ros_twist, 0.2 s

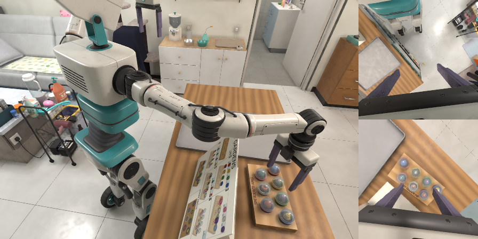R 237 -767 151, 0 1 -100, -47 -88 0, 100. L 432 89 468, 0 0 -100, 0 100 0, 128. Base. Camera -345 -760 781, 60 50 -63, 64 -77 0

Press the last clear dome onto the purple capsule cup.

right_twist: {linear: {x: 0.094, y: 0.012, z: 0.030}, angular: {x: 0.00, y: 0.00, z: 0.00}}
right_gripper: {position: 0.100}
left_twist: {linear: {x: 0.000, y: 0.000, z: 0.000}, angular: {x: 0.00, y: 0.00, z: 0.00}}
left_gripper: {position: 0.128}
cmd_vel: {linear: {x: 0.000, y: 0.000}, angular: {z: 0.00}}
